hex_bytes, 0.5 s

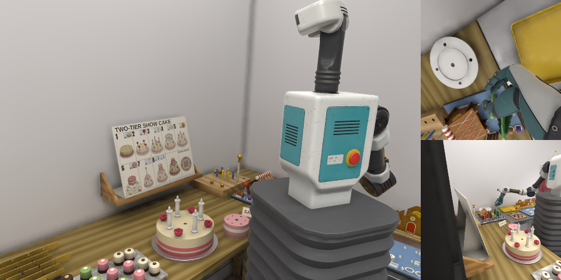R 507 567 1505, -80 45 39, 51 86 6, 19, tips 15 30 124, 24 64 125, 6 64 125, -10 40 66, -21 39 60. Base. Camera 691, 1 25 97, 100 -4 0

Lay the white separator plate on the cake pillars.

88E98386B7A2B0EB17CBF800800800800800800800800800800800800800800800800800800
